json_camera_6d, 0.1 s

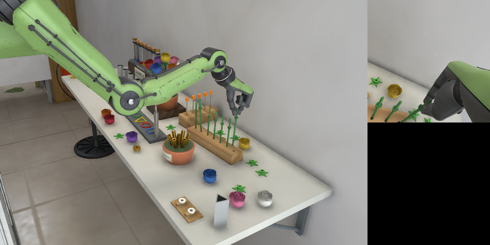R 180 -37 1092, 0 88 47, 94 -16 30, 0, tips 15 40 124, 16 55 125, 7 45 63, -10 43 56. Base. Camera 1492, 2 -89 -45
{"arm": {"position": [0.180, -0.037, 1.092], "rotation": [-0.346, -0.442, 0.828, 0.938, -0.163, 0.305], "gripper": 0.000, "thumb": [0.015, 0.040, 0.124], "index": [0.016, 0.055, 0.125], "middle": [0.007, 0.045, 0.063], "ring": [-0.010, 0.043, 0.056]}, "base": [0.000, 0.000, 0.000]}

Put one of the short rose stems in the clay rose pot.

{"arm": {"position": [0.167, -0.050, 1.085], "rotation": [-0.341, -0.448, 0.826, 0.939, -0.126, 0.319], "gripper": 0.000, "thumb": [0.016, 0.051, 0.121], "index": [0.018, 0.044, 0.121], "middle": [0.007, 0.045, 0.063], "ring": [-0.010, 0.042, 0.056]}, "base": [0.000, 0.000, 0.000]}
